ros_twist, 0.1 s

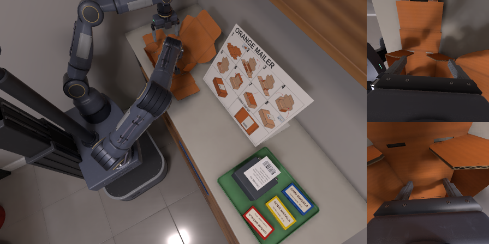R 514 104 18, 5 43 -90, -99 12 0, 80. L 568 215 80, -12 2 -99, 98 -14 -12, 109. Base. Camera 240 -570 865, 17 37 -91, 84 -53 -6

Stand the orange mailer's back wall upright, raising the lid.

right_twist: {linear: {x: 0.000, y: 0.000, z: 0.000}, angular: {x: 0.00, y: 0.00, z: 0.00}}
right_gripper: {position: 0.080}
left_twist: {linear: {x: -0.082, y: 0.010, z: 0.012}, angular: {x: 0.00, y: 0.00, z: 0.09}}
left_gripper: {position: 0.108}
cmd_vel: {linear: {x: 0.000, y: 0.000}, angular: {z: 0.00}}
